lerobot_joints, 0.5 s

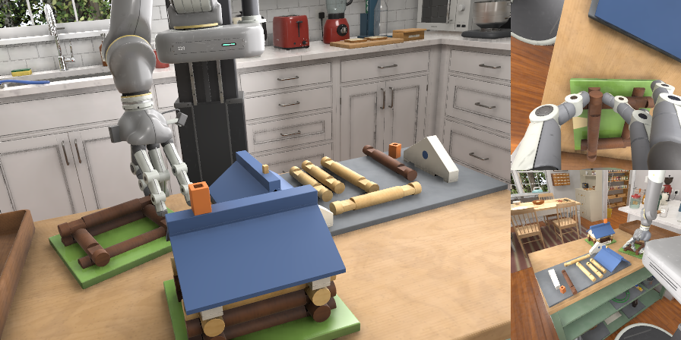R joints 0 46 -13 120 47 18 -100, 519 -75 55, 10 4 -99, 79 60 10, 20, tips 0 -22 175, 30 102 174, 0 20 178, -30 94 176. Torso joints 867. Base. Camera 1346 147 410, -93 -1 -36, 2 100 -7
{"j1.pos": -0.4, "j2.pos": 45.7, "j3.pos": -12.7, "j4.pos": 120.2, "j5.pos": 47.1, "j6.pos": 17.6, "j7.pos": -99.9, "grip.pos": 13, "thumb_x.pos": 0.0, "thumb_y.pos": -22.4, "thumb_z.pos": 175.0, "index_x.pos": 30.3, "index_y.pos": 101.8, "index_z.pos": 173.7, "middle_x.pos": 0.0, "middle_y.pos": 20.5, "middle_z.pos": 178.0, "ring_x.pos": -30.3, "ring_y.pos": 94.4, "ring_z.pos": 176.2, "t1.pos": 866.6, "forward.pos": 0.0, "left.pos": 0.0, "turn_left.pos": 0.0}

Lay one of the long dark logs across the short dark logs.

{"j1.pos": -0.5, "j2.pos": 45.6, "j3.pos": -12.7, "j4.pos": 120.3, "j5.pos": 47.2, "j6.pos": 17.5, "j7.pos": -99.8, "grip.pos": 22, "thumb_x.pos": 0.0, "thumb_y.pos": -29.3, "thumb_z.pos": 175.2, "index_x.pos": 30.3, "index_y.pos": 114.8, "index_z.pos": 164.6, "middle_x.pos": 0.0, "middle_y.pos": 27.1, "middle_z.pos": 178.2, "ring_x.pos": -30.3, "ring_y.pos": 113.4, "ring_z.pos": 166.2, "t1.pos": 866.7, "forward.pos": 0.2, "left.pos": 0.0, "turn_left.pos": 0.0}
